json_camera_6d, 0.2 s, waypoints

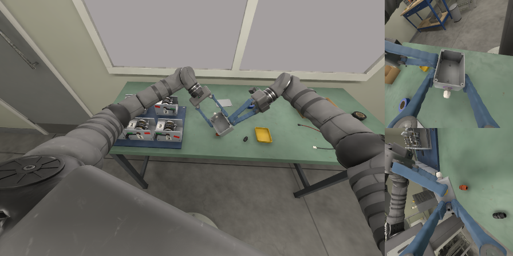R 187 -34 620, -77 57 27, 56 41 72, 15. L 125 -44 654, 63 75 18, -77 58 28, 69. Camera 571, 0 -63 -77
{"right": {"position": [0.187, -0.034, 0.620], "rotation": [-0.303, -0.709, 0.637, 0.557, 0.410, 0.722], "gripper": 0.015}, "left": {"position": [0.125, -0.044, 0.654], "rotation": [-0.104, 0.313, -0.944, -0.766, 0.581, 0.277], "gripper": 0.069}}

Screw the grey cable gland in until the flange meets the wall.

{"right": {"position": [0.187, -0.034, 0.618], "rotation": [-0.305, -0.709, 0.636, 0.557, 0.409, 0.723], "gripper": 0.028}, "left": {"position": [0.125, -0.044, 0.655], "rotation": [-0.093, 0.316, -0.944, -0.769, 0.580, 0.270], "gripper": 0.059}}
